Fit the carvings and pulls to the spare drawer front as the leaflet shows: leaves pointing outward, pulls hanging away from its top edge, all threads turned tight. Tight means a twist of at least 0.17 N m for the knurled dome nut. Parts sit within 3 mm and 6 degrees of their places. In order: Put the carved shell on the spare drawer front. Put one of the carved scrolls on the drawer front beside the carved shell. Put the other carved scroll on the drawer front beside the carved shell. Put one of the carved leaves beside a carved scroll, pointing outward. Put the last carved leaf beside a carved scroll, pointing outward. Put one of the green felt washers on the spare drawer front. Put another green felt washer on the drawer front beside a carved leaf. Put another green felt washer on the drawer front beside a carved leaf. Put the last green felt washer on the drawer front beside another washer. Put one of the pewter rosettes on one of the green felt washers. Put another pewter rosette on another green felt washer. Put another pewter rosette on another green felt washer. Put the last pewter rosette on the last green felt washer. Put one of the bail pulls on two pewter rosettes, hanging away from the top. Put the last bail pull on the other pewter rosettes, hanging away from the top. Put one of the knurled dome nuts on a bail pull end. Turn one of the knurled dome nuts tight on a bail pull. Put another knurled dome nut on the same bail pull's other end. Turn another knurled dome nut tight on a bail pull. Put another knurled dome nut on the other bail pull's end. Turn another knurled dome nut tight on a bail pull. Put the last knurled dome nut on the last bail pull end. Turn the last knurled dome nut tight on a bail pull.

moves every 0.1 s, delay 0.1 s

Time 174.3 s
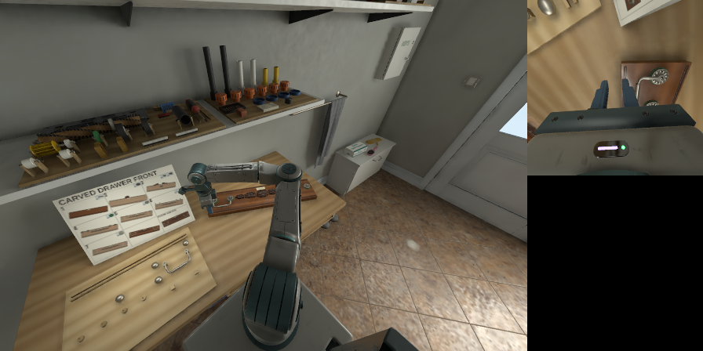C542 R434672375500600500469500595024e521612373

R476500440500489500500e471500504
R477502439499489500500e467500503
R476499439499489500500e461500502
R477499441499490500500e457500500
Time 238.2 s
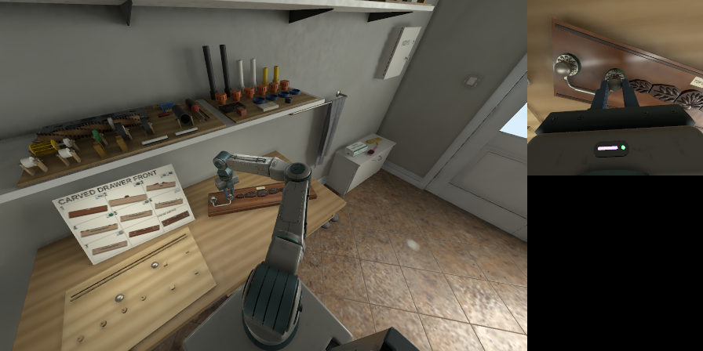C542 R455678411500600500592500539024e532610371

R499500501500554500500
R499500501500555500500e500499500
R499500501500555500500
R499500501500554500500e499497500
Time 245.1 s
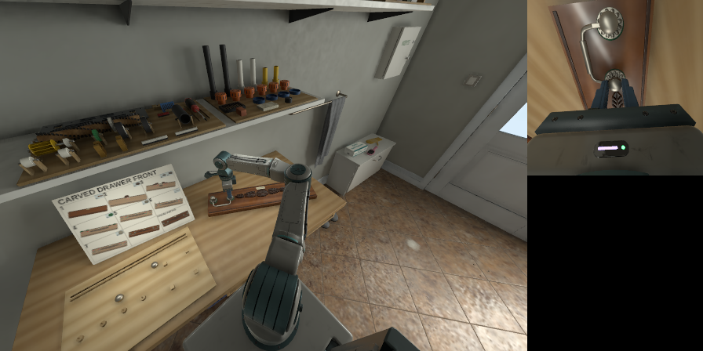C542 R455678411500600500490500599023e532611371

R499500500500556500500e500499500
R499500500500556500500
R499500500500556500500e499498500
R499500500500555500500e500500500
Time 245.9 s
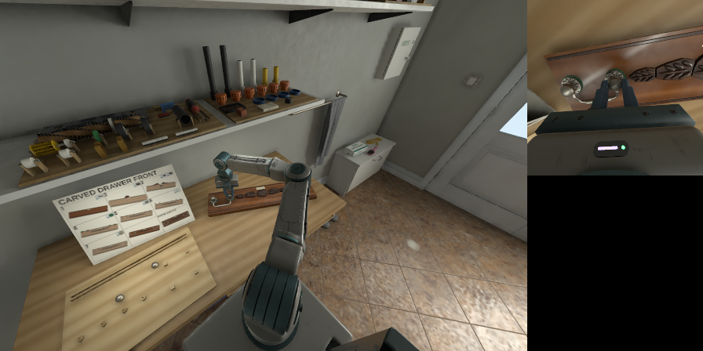C542 R454678411500600500600500492023e532610371

R499499501500555500500e499496500
R499499501500555500500e500499500
R499499500500556500500e500499500
R499499500500556500500
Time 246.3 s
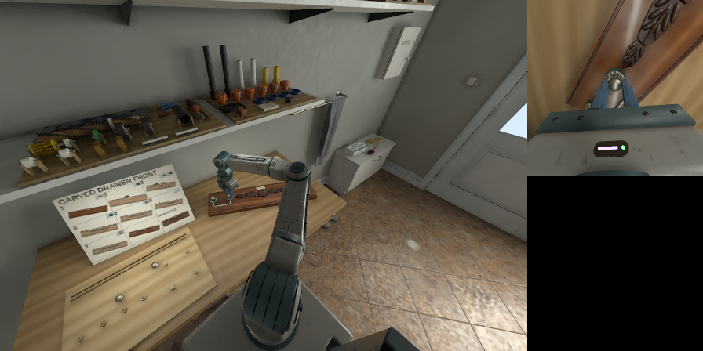C542 R454679411500600500570500429023e531609371

R499499500500556499500e498495500
R499499500500556499500
R500499500500543500500e500499500
R500499500500521500500
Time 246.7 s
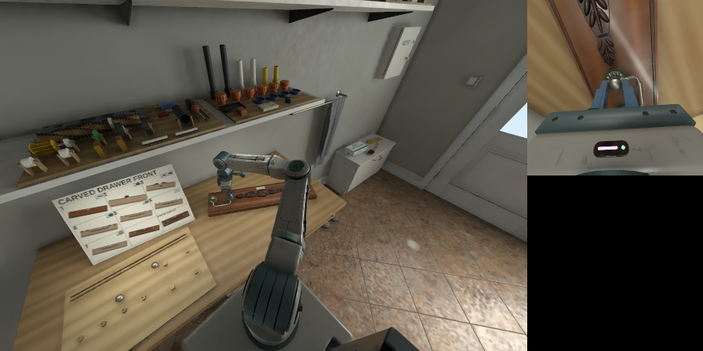C542 R455679411500600500492500400023e531607371

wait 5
R499498500
hold
hold
R499498500500500501510
R499498500500500501509
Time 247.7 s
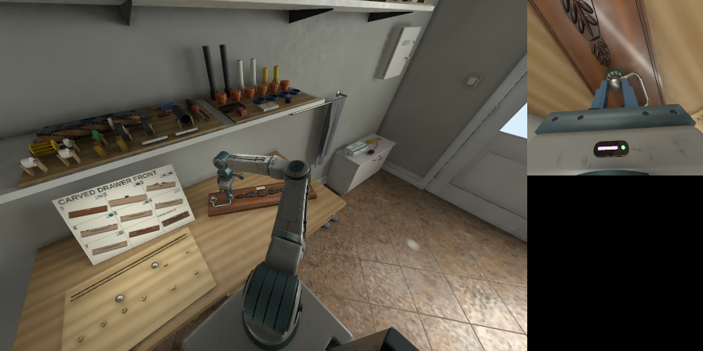C542 R454679411500600500487500401023e531607371

hold
hold
R501500500500488500500
R501500500500466500500e501503500
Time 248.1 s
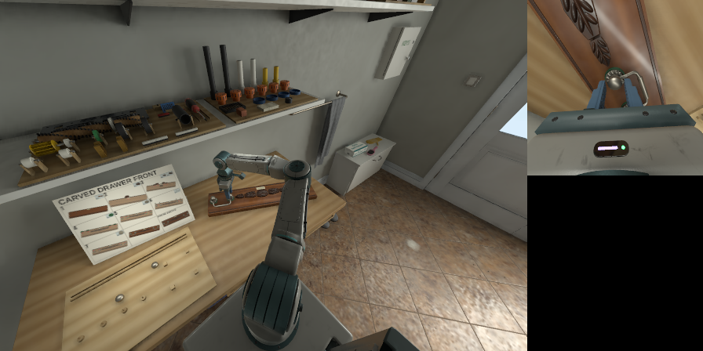C542 R454678411500600500489500401032e531607371

R500500500500450500500
R500501500500445500500e501505500
R500500500500445500500
R500500500500445500500e501505500
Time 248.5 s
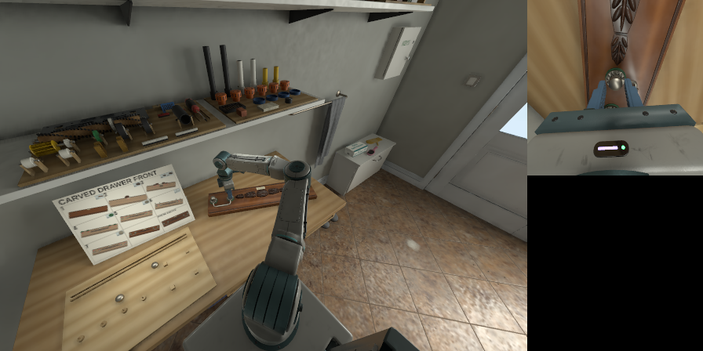C542 R454679411500600500557500418032e531609371

R500500500500444500500
R500501499500444500500e501505500
R500500500500445500500
R500500500500445500500e500502500
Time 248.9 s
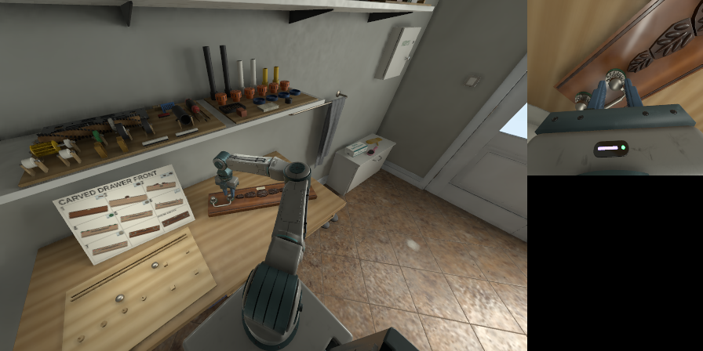C542 R454679411500600500599500486032e531610371

R500499500500444501500e501504500
R500500500500444501500
R501500500500445500500e500501500
R500500500500445500500e500503500
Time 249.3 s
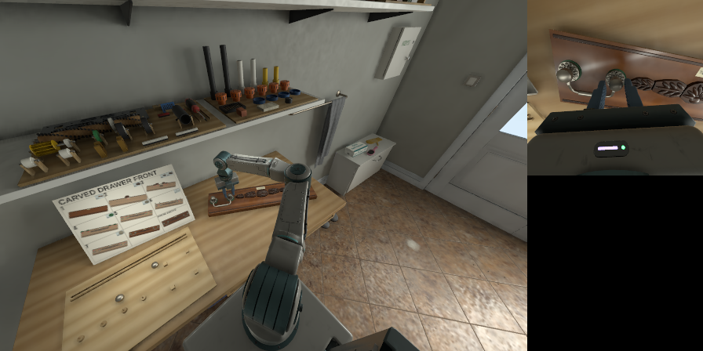C542 R454679411500600500578500563032e532611371

R500500500500444500500e500503500
R500500500500444500500e500502500
R500500500500444500500e500502500
R500499500500445500500e500501500
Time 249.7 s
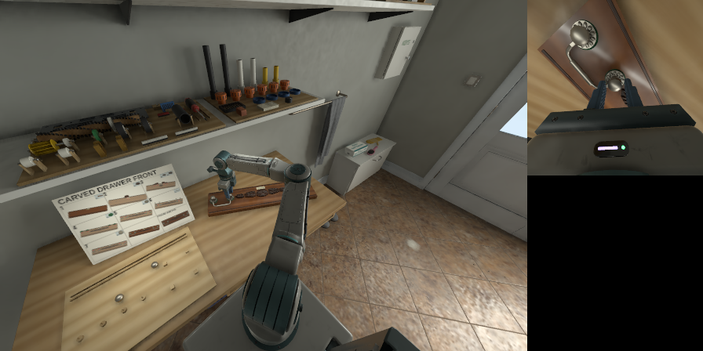C542 R454678411500600500507500600032e532612371

R500500500501445501500e501503500
R500500500500444501500
R500500500500444500500e500502500
R499500500501444500500
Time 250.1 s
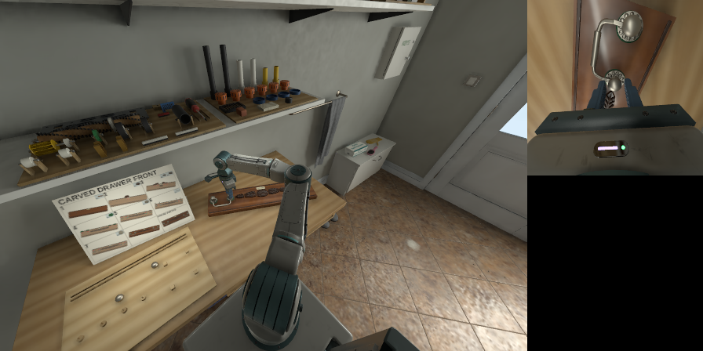C542 R454678411500600500432500573032e532612371

R500500499500445501500e501504500
R501499500500445500500
R500500500500444500500e500503500
R499500500500444500500
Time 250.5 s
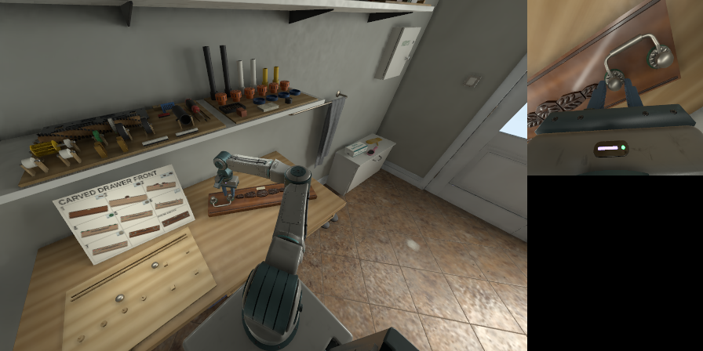C542 R454679411500600500400500500032e532614371

R500500500500445501500e500501500
R501500500500445501500e501503500
R501500500500457500500
R500500500500478500500
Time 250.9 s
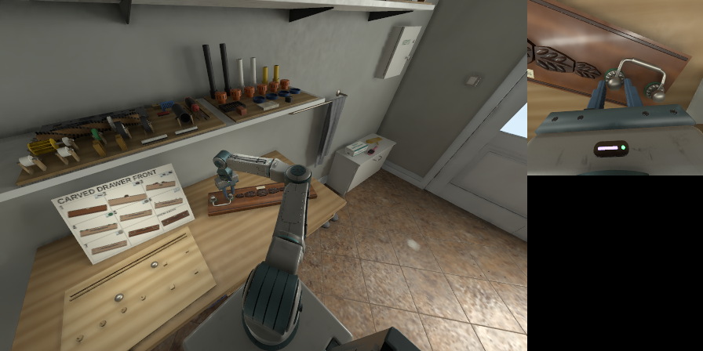C542 R454678411500600500425500434032e532614371

hold
hold
hold
R500499500500500500478
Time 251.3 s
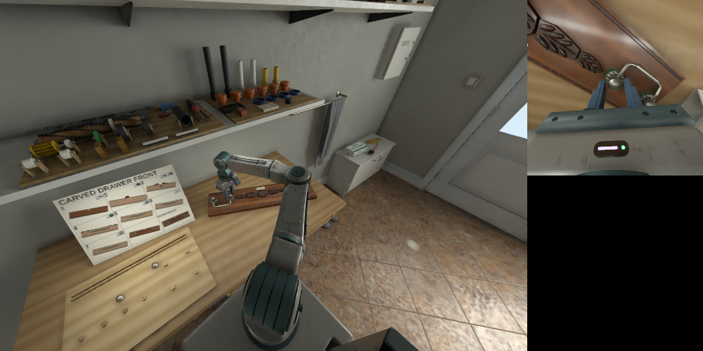C542 R454679411500600500439500421032e532614371

hold
R500500500
hold
R500500500500513500500
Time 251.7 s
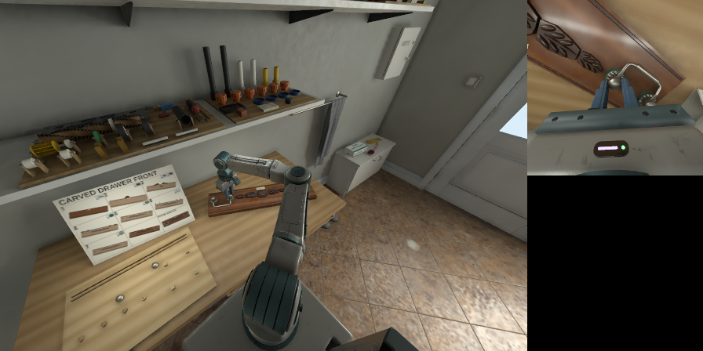C542 R454679411500600500439500421023e532614371

R500500500500535500500e500500500
R500500500500550500500e500501500
R500500500500555500500e500500500
R500500500500555499500e500501500
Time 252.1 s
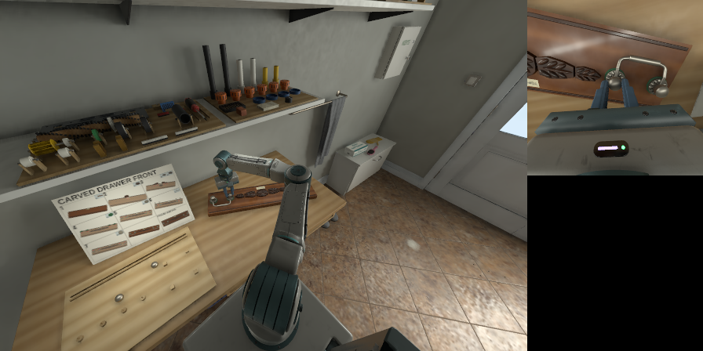C542 R454677411500600500404500472023e532612371

R500500499500555499500
R499500499500556499500e499497500
R499500499500556500500e500500500
R499500500500555500500
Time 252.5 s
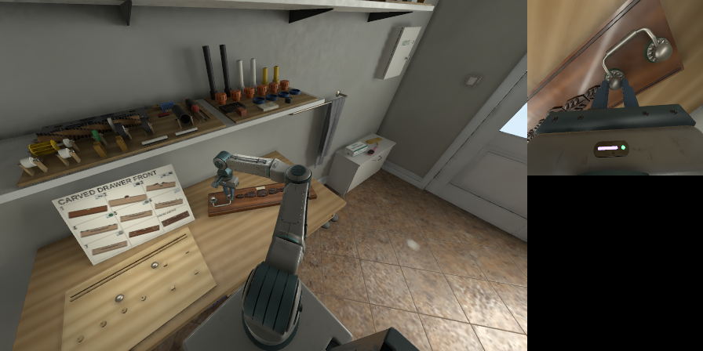C542 R454678411500600500410500543023e532612371

R499500500500555500500e500500500
R499500500500556500500
R499500500499556500500e499498500
R499500500499556500500e499498500
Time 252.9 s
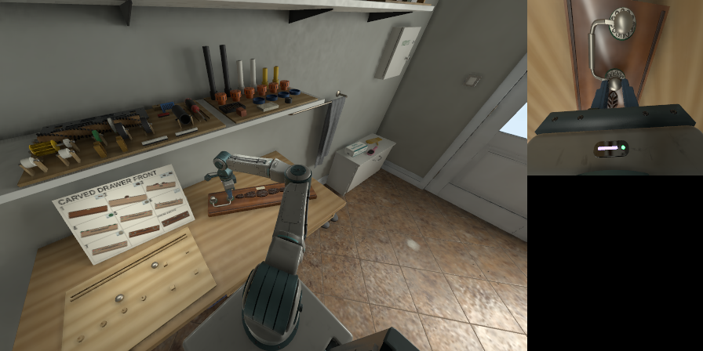C542 R454678411500600500480500598023e532611371

R499500500500556500500e498500501
R499500500500555500500e500499500
R499500500500555500500e500499500
R499499500500556500500
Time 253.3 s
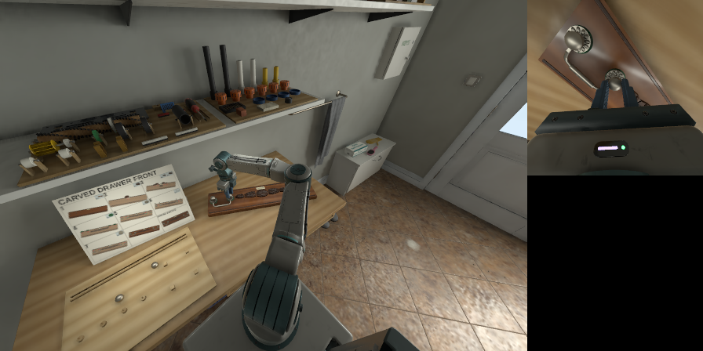C542 R454678411500600500558500582023e532611371

R499499500500556500500e500499500
R499499500500556500500
R499499500500555500500e499497500
R499499501500555500500e499497500
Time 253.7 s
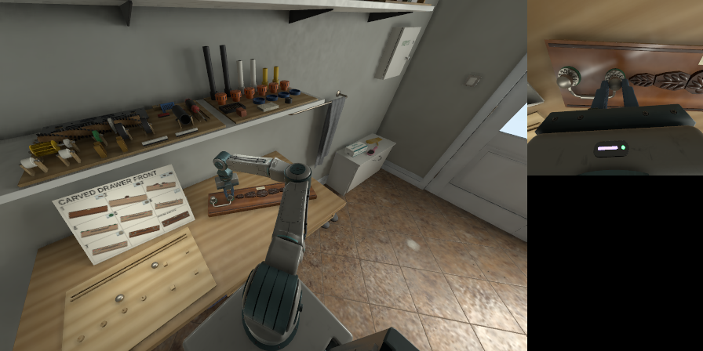C542 R454678411500600500599500513023e532610371

R499499501500556500500e500500500
R499499501500556500500
R499499501500556500500e499496500
R499499500500556500500e499496500
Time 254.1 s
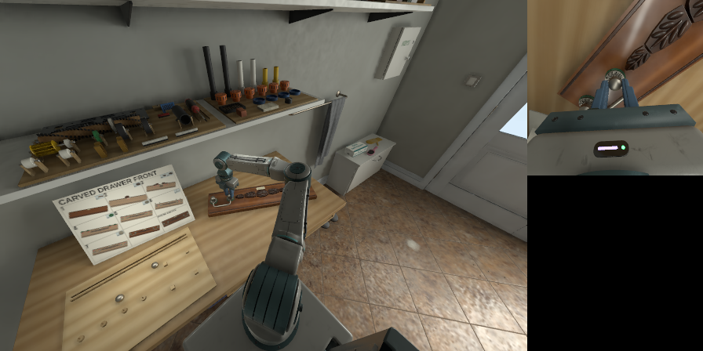C542 R454679411500600500577500436023e531609371

R499499500500555499500e499498500
R500499500500555499500
R500499500500556500500e499495500
R500499500500544500500
